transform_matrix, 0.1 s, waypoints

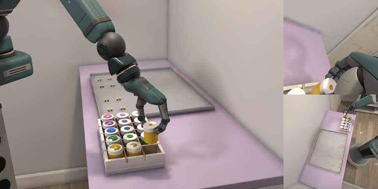R 59 -643 117, 0 0 -100, -2 -100 0, 33, tips 15 21 125, 21 68 126, 4 70 126. Base. Camera -596 -1022 504, 79 49 -37, 52 -85 -2
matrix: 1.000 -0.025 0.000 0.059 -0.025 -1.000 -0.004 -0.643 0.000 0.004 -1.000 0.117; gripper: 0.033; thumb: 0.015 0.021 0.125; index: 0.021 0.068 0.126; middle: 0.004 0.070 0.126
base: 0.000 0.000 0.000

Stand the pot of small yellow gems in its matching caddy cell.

matrix: 1.000 -0.014 0.001 0.060 -0.014 -1.000 -0.002 -0.644 0.001 0.002 -1.000 0.081; gripper: 0.018; thumb: 0.015 0.032 0.123; index: 0.021 0.062 0.124; middle: 0.004 0.064 0.124
